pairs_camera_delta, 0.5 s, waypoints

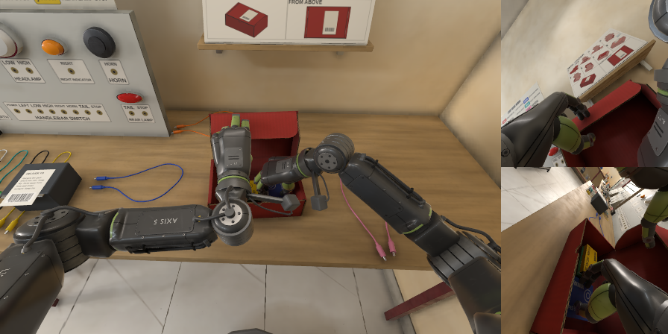R 64 66 641, 2 50 87, -98 -15 11, 32, tips 15 23 124, 24 71 125, 6 70 125, -10 41 66, -21 39 59. L -22 -68 546, -3 -32 95, 3 95 32, 32, tips 15 -25 125, 24 -70 126, 7 -73 126, -10 -40 66, -21 -39 60. Base. Camera 548, 0 -68 -74

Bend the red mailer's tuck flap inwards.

R: position x=+1 y=+11 z=+9 rotation rx=-0.8 ry=+1.2 rz=-1.1 grip=+6 thumb thumb_x=+0 thumb_y=+0 thumb_z=+0 index index_x=+2 index_y=+12 index_z=+2 middle middle_x=+0 middle_y=+0 middle_z=+0 ring ring_x=+0 ring_y=+0 ring_z=+0 little little_x=+0 little_y=+0 little_z=-1 | L: position x=+0 y=+2 z=+4 rotation rx=-1.0 ry=-0.4 rz=-0.3 grip=-6 thumb thumb_x=+0 thumb_y=+0 thumb_z=+0 index index_x=+0 index_y=+1 index_z=+0 middle middle_x=-1 middle_y=+11 middle_z=-3 ring ring_x=+0 ring_y=+0 ring_z=+0 little little_x=+0 little_y=+0 little_z=+0 | base forward=+0 left=+0 turn_left=+0.0
